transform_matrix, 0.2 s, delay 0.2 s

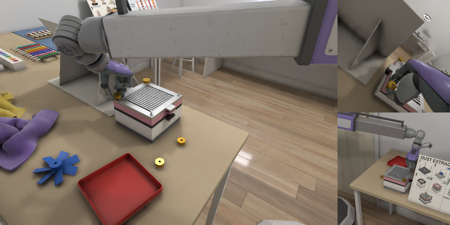R 809 113 878, 0 0 -100, -9 -100 0, 18, tips 16 30 122, 24 62 123, 7 63 123, -8 31 76, -18 31 68. Base. Camera 391 517 1216, 40 -71 -58, -85 -52 5
matrix: 0.996 -0.090 -0.003 0.809 -0.090 -0.996 -0.001 0.113 -0.002 0.002 -1.000 0.878; gripper: 0.018; thumb: 0.016 0.030 0.122; index: 0.024 0.062 0.123; middle: 0.007 0.063 0.123; ring: -0.008 0.031 0.076; little: -0.018 0.031 0.068
base: 0.000 0.000 0.000

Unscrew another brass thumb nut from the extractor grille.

matrix: 0.848 0.530 -0.003 0.809 0.530 -0.848 0.000 0.113 -0.003 -0.001 -1.000 0.878; gripper: 0.002; thumb: 0.017 0.048 0.116; index: 0.022 0.054 0.121; middle: 0.006 0.052 0.119; ring: -0.008 0.029 0.071; little: -0.016 0.030 0.062
